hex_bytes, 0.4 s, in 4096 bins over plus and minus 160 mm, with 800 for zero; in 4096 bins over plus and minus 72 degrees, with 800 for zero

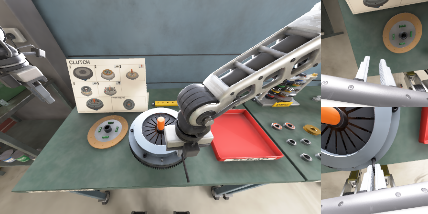R 67 345 141, 0 100 -1, 99 0 11, 5. L -419 257 298, 1 100 -1, 94 -1 -34, 24. Base. Head 0 45. Camera 489, 0 71 71, 100 0 0

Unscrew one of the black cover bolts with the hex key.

8217AB80A7FB803D1DFF2800800800800800800C8E800800800800800
